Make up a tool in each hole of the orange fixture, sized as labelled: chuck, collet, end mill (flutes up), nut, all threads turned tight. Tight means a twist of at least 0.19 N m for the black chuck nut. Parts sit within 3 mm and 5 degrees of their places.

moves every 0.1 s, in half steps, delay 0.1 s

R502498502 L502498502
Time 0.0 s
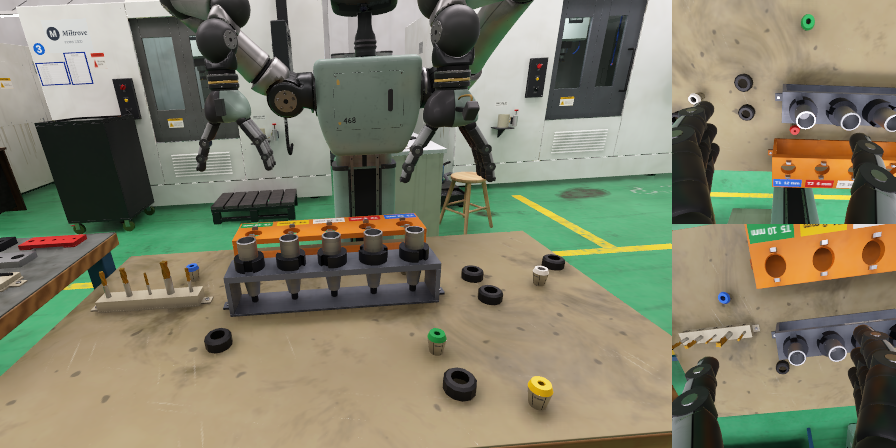C521 R445536442499600501600500501126t500425645i523574647m500574647r477574647e408444505 L550540415501600500400501499126t500576645i523426647m500426647r477426647e601451469

hold
R500496504500502500500
R496496504498504498500
R490494505498506496500
R487494507500508496500
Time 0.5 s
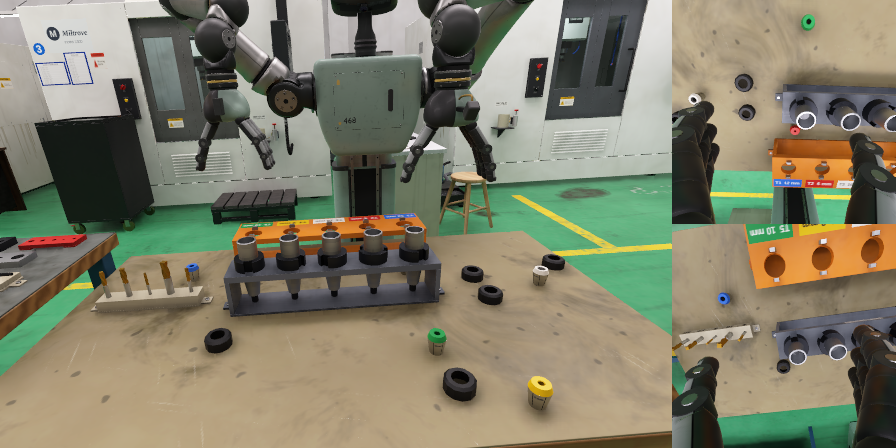C521 R444536442501600500600499499126t500425645i523574647m500574647r477574647e407444506 L550540415501600500400501499126t500576645i523426647m500426647r477426647e601451469

R485492510499510494500
R485492510497512492500e480510522
R483492512497514490500e479512526
R481492514499516488500e475518529
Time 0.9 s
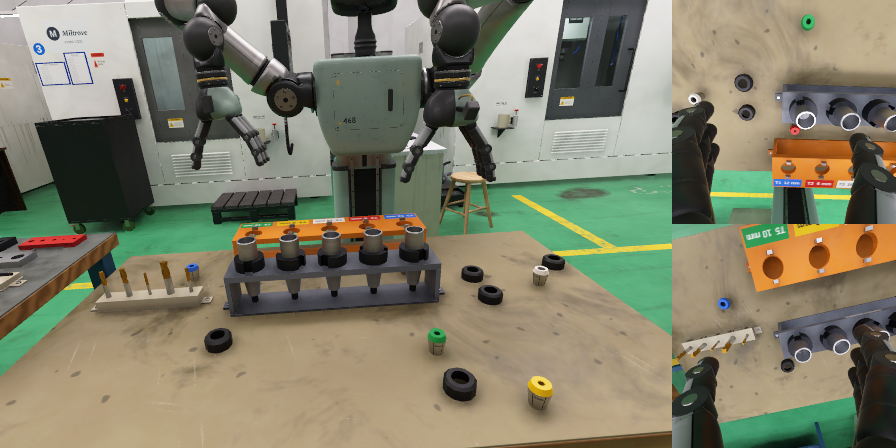C521 R440535444506600499599494491126t500425645i523574647m500574647r477574647e403447511 L550540415501600500400501499126t500576645i523426647m500426647r477426647e601451469

R479492514499518486500e473522531
R480494516499518486500e469528533
R484496518498518484500e467534533
R488500517498518480500e465540534
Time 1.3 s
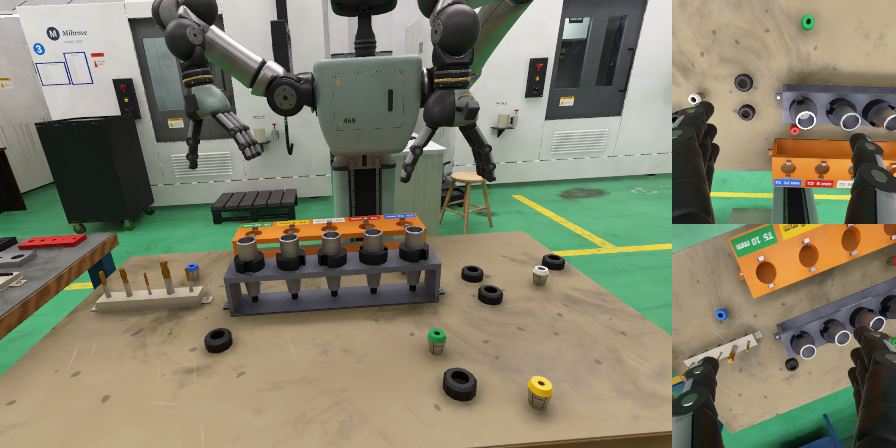C521 R436534446517599496596483478126t500425645i523574647m500574647r477574647e396452519 L549540415501600500400501499126t500576645i523426647m500426647r477426647e601451469

R492502517500520478500e465544534
R496504519502518478500e465552530
R504506518502518476500e466560525
R512506515503516472500e466566524
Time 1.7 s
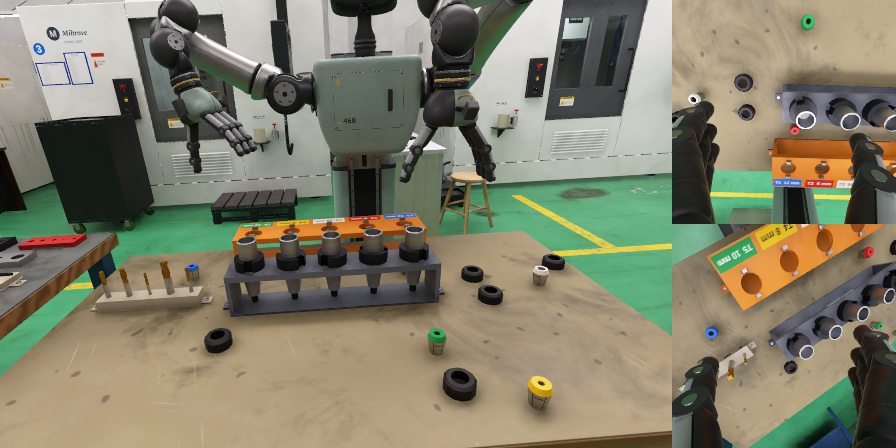C521 R435535450532594493588467465126t500425645i523574647m500574647r477574647e388463527 L549540415501600500400501499126t500576645i523426647m500426647r477426647e601451469

R520508514503512470500e470572517
R527510511505510469500e473576507
R539508510507508467500e476580500
R549506507507504467500
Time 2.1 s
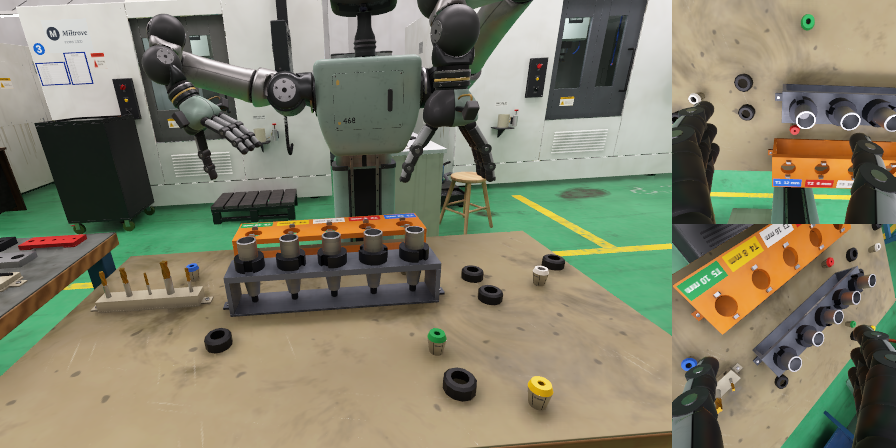C521 R440537452553585492574450456126t500425645i523574647m500574647r477574647e381479531 L549540415501600500400501499126t500576645i523426647m500426647r477426647e601451469

R557506506507500469500
R561504504507498471500e491580473
R560502500507496473500e496580462
R558502496508496477500e502572458
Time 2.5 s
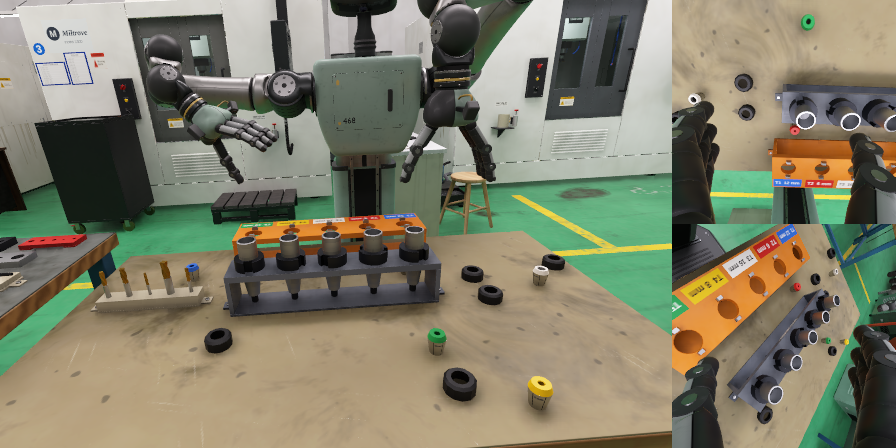C521 R453537452571570496561436453126t500425645i523574647m500574647r477574647e378497528 L550540415501600500400501499126t500576645i523426647m500426647r477426647e601451469

R551504491508496481500e504556455
R551504487509496485500e507544449
R553502485509494489500e514536444
R557502486507494493500e516530440
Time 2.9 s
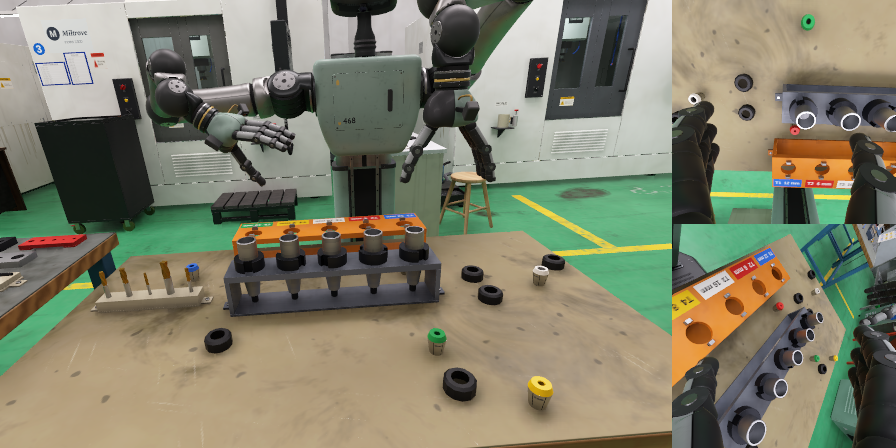C521 R464538449580561503554432450126t500425645i523574647m500574647r477574647e378509519 L549540415501600500400501499126t500576645i523426647m500426647r477426647e601451469

R559502488508492495500e518520436
R561502490508490497500e522510436
R561500492506490499500e522502436
R562500494506490503500e525494433
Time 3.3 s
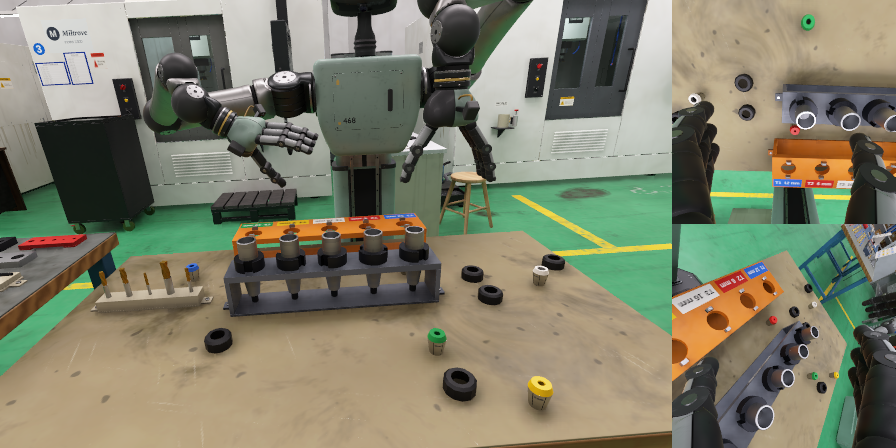C521 R477539447581558512555434449126t500425645i523574647m500574647r477574647e382513505 L550540415501600500400501499126t500576645i523426647m500426647r477426647e601451469

R560500494507490507500e529484431
R556500496505490510500e529478433
R552502499505490512500e532472438
R546504499504490516500e534464438
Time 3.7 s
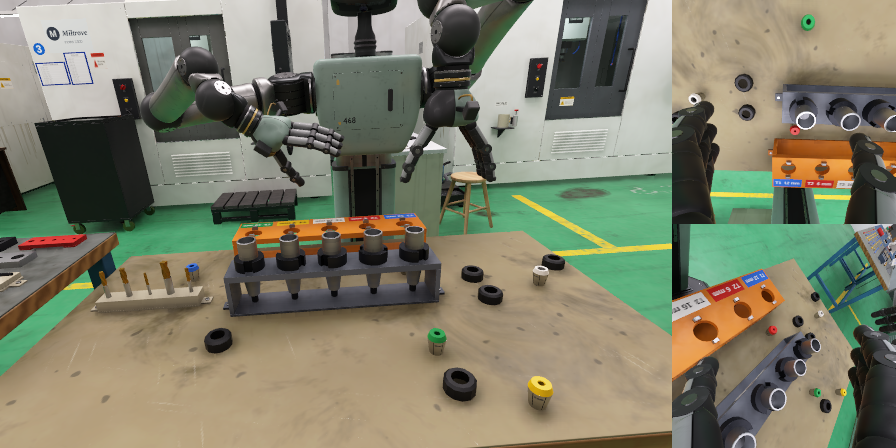C521 R489540445576561522563440451126t500425645i523574647m500574647r477574647e388510491 L550540415501600500400501499126t500576645i523426647m500426647r477426647e601451469

R540504498502492520500e539450446
R534504499500494520500e538448454
R528506497500496522500e538446458
R519508494498496524500e540440462
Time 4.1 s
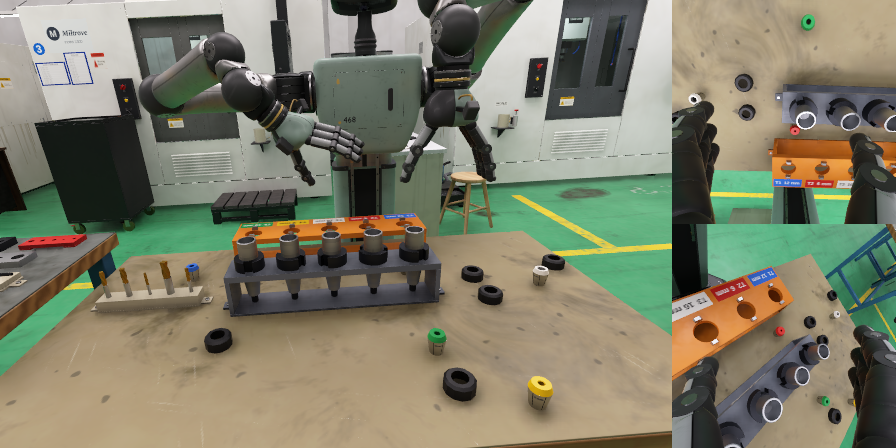C521 R497541444565571527574450454126t500425645i523574647m500574647r477574647e396500480 L550540415501600500400501499126t500576645i523426647m500426647r477426647e601450469

R513506491497498526500e539434468
R505504489497502526500e540432476
R497504488495502527500e538434482
R490502485493504527500e539434488
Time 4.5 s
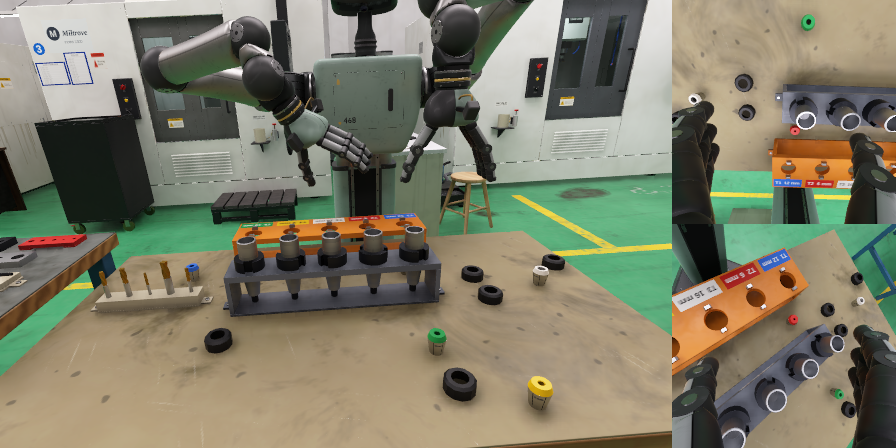C521 R498544442550583526582465455126t500425645i523574647m500574647r477574647e404487473 L550540415501600500400501499126t500576645i523426647m500426647r477426647e601450469

R486500483493506527500e537436492
R480496482493506527500e538436496
R476494480492508525500e536438502
R472492479490508523500e533442507
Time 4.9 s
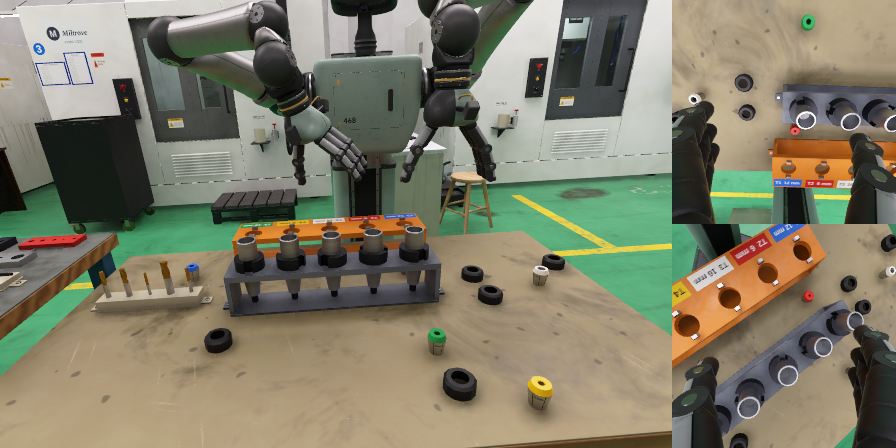C521 R494544437533592520586480453126t500425645i523574647m500574647r477574647e411472472 L550540415501600500400501499126t500576645i523426647m500426647r477426647e601451469

R470488479490510523500e531446509
R470486481490510521500e531450509
R468484481492510521500e529454511
R468482481492510519500e529458511
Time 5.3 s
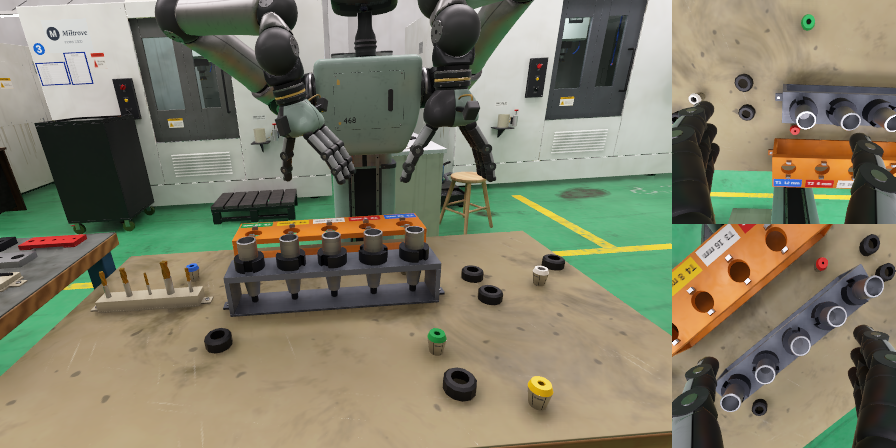C521 R486542432518598511585490448126t500425645i523574647m500574647r477574647e417460475 L550540415501600500400501499126t500576645i523426647m500426647r477426647e601451469

R470482483492510517500e525462514
R473482487491508515500e522466514
R473482489493508513500e519472512
R477484490493508511500e519476510
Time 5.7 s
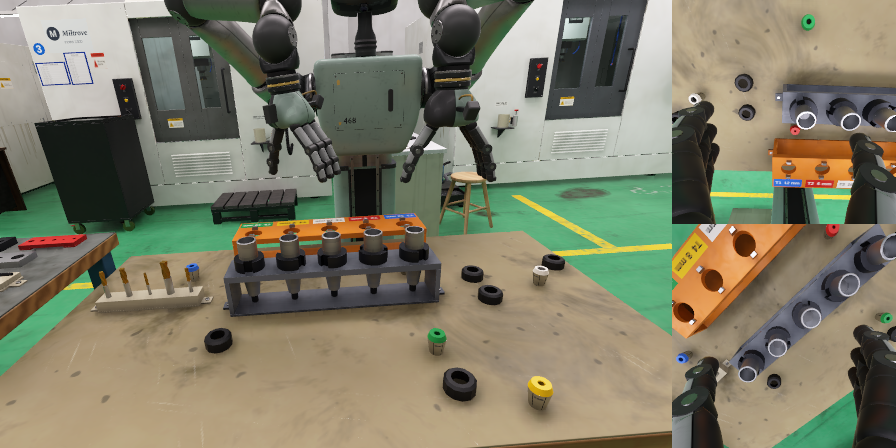C521 R479538428507600505582497442126t500425645i523574647m500574647r477574647e422452478 L550540415501600500400501499126t500576645i523426647m500426647r477426647e601451469

R481486492493506509500e515480509
R485488493495504509500e515484505
R487490495e512490501
R492494499498502502500e508494501
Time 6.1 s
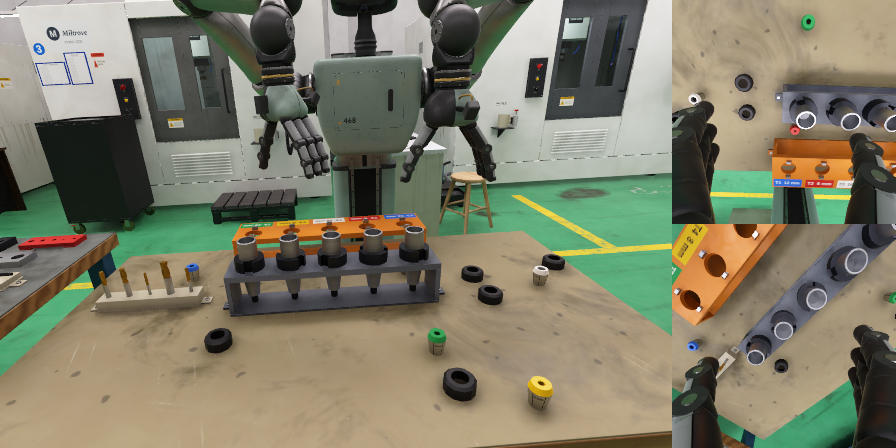C521 R475535425501600501579500439126t500425645i523574647m500574647r477574647e425447481 L550540415501600500400501499126t500576645i523426647m500426647r477426647e601451469

R498496500498502502500e506498499
hold
hold
hold
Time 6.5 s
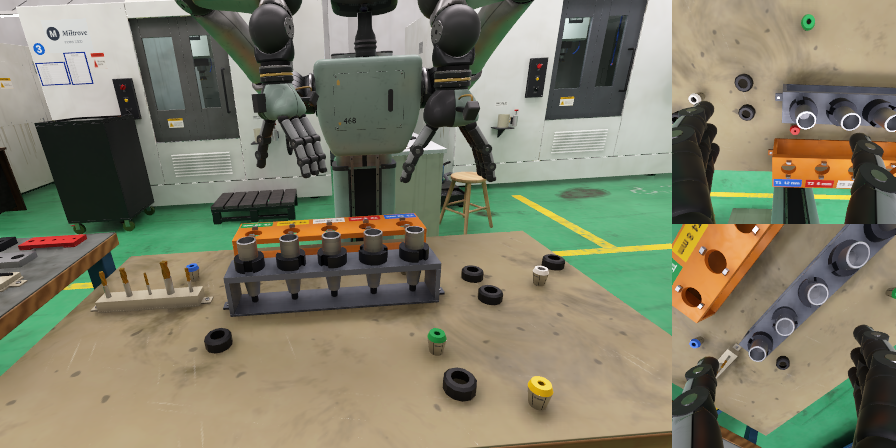C521 R474535425500600500579500438126t500425645i523574647m500574647r477574647e425446481 L550540415501600500400501499126t500576645i523426647m500426647r477426647e601451469

hold
R500498504
R501498506
hold
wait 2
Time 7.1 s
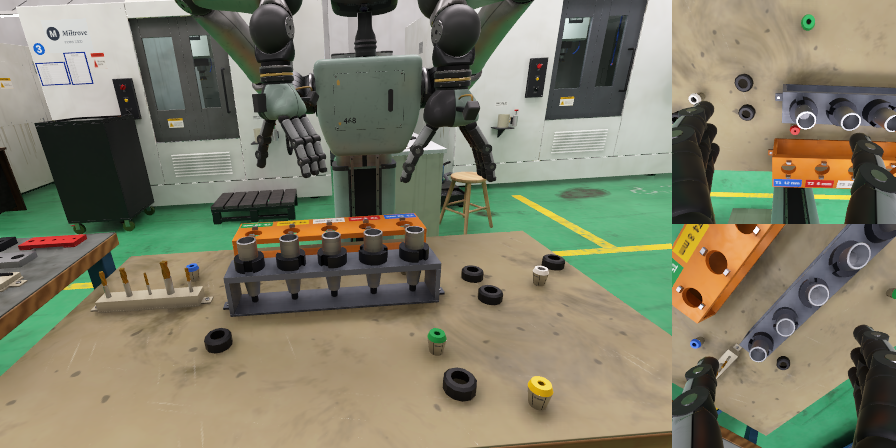C521 R474535425500600500579500438126t500425645i523574647m500574647r477574647e425446482 L550540415501600500400501499126t500576645i523426647m500426647r477426647e601451469

Ri500502499r500502499
Ri500510496r500510496
Ri500517491r500517491
Ri500515492r500515492
Ri500516490r500516490
Ri500515489r500515489
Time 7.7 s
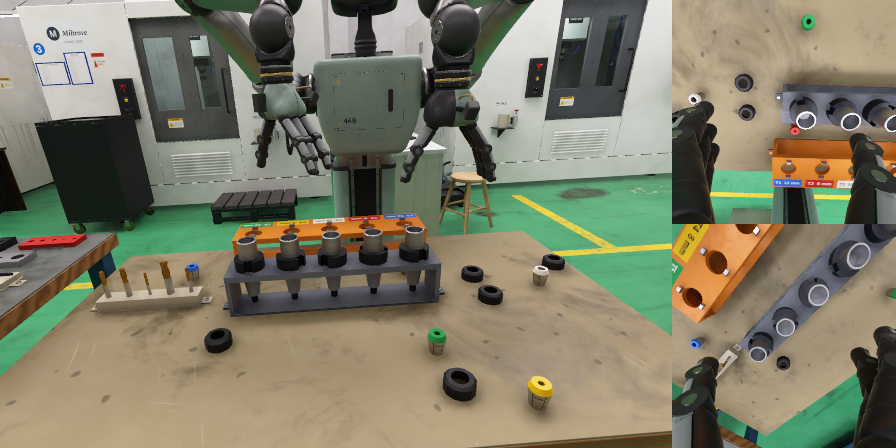C521 R474535425500600500579500438126t500425645i523590639m500574647r477590639e425446482 L550540415501600500400501499126t500576645i523426647m500426647r477426647e601451469

Ri500510492r500510492
hold
hold
R520512502t500504500m500497500 L514488503
R542530500t500507500m500493500 L532478501
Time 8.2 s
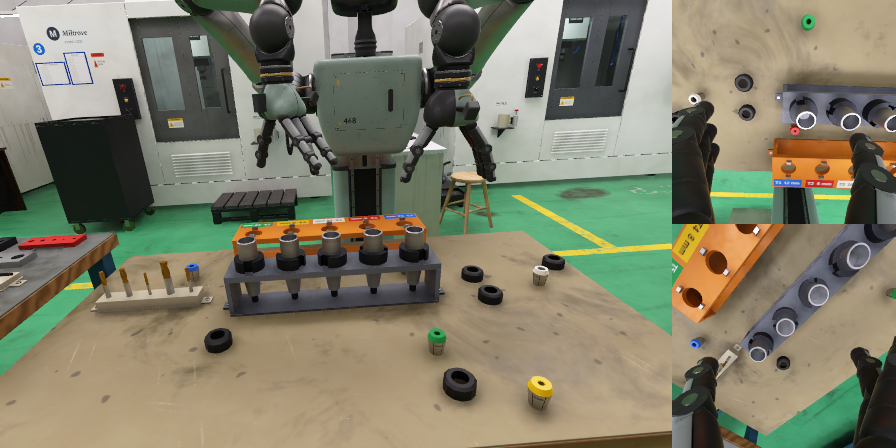C521 R474535425500600500579500438126t500424645i523601631m500574647r477601631e425446482 L550540415501600500400501499126t500576645i523426647m500426647r477426647e601451469

R560552496t500509500m500491500 L556484496
R568568495t500510500m500490500 L576496494500500502500
R568578497t500509500m500490500e545532447 L586508493
R562578498t500508499m500490499e543534451 L588514493
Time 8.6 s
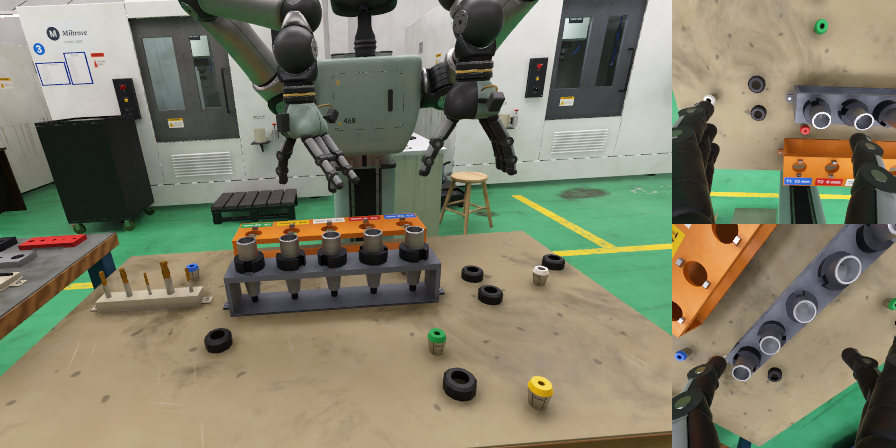C521 R485546424500600500579500438112t500434645i523601631m500563647r477601631e432451473 L561537414501600500400501499126t500576645i523426647m500426647r477426647e608450472

R542564500500500498500t500506499m500489499e532534461 L582518494
R522548502t500506500m500489500e517528474 L570522497
R506526501t500507500m500489500 L548526499
R500508502t500508500m500489500 L528528499
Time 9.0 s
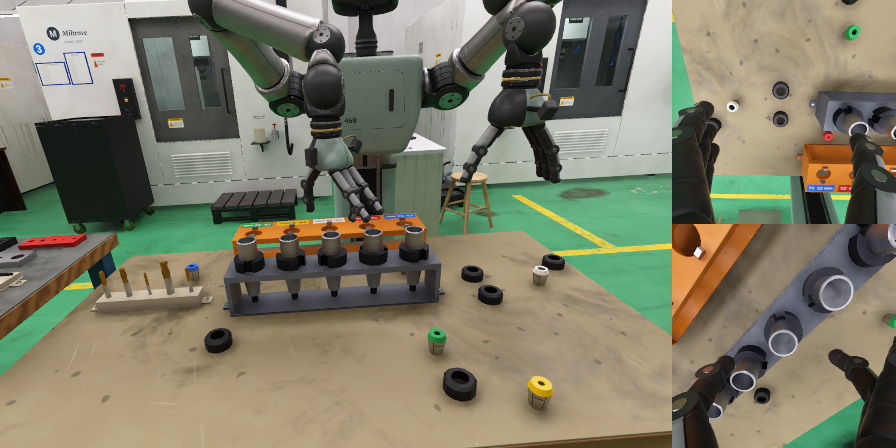C521 R495560423500600500579500438090t500442645i523601631m500550646r477601631e439457465 L579542412500600500400500499126t500576645i523426647m500426647r477426647e618452475

Rt500509500m500489500 L510516501
Rt500509500m500495500
Rt500509500m500495500 L498498502
Rt500509500
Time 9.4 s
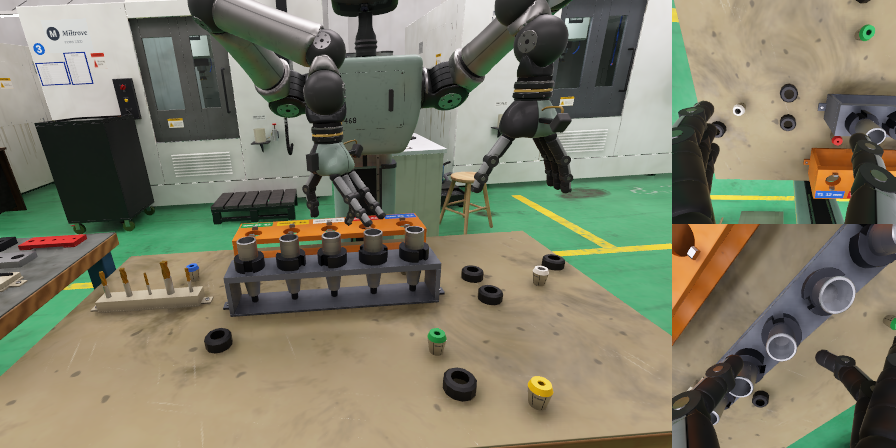C521 R496562423500600500579500438069t500451645i523601631m500538646r477601631e439458464 L582546412500600500400500499126t500576645i523426647m500426647r477426647e621454475

Rt500509499
Rt500500499m500495500
R498498502t500507499i500499500m500484497r500499500
Rt500502500i500502498m500500501r500502498 L498496504
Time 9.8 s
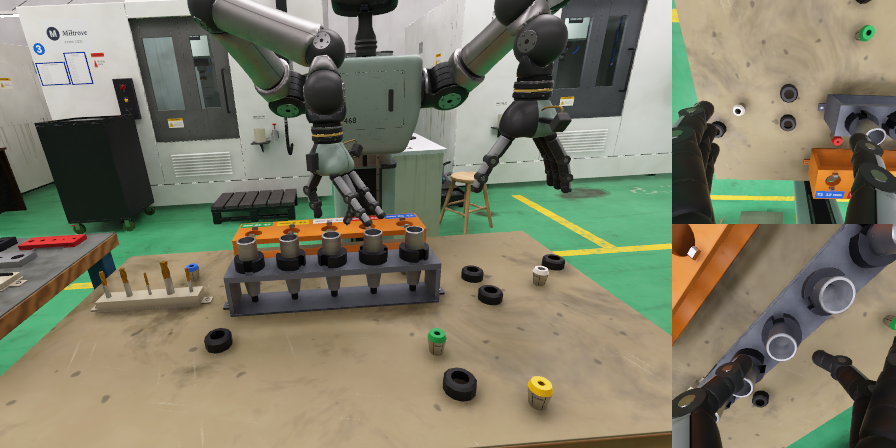C521 R496562423500600500579500438058t500459645i523601631m500535646r477601631e439458464 L582545412500600500400500499126t500576645i523426647m500426647r477426647e621454475

Rt500503500i500502498m500501500r500502498
R498498502t500502500i500503498m500508501r500503498
Ri500504496r500504496
Ri500503497r500503497
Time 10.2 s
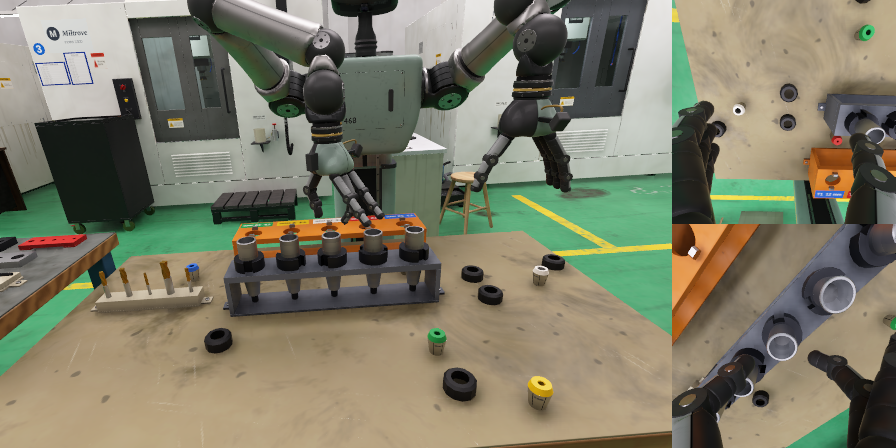C521 R495561423500600500579500438052t500462645i523600632m500532646r477600632e439458464 L582545412500600500400500499126t500576645i523426647m500426647r477426647e621454475

R496512500
R490534499
R490548497
R494550499
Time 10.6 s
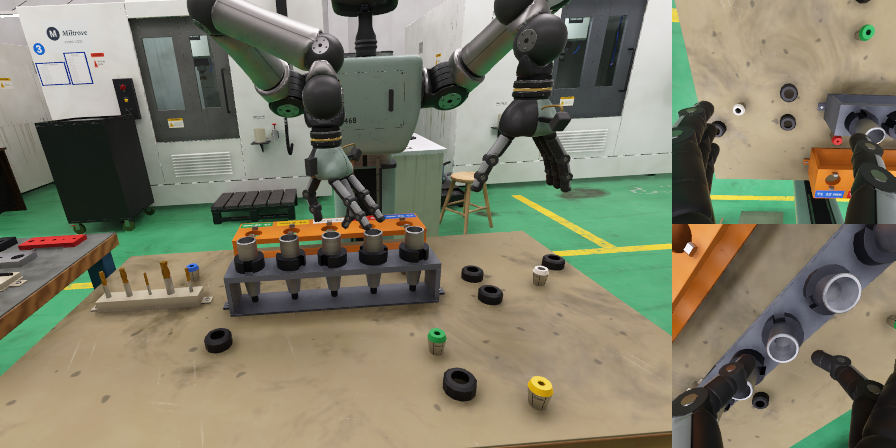C521 R494565423500600500579500438054t500463645i523603629m500535646r477603629e439460463 L582545412500600500400500499126t500576645i523426647m500426647r477426647e621454475

R498542500
R498530502
R498518502
hold
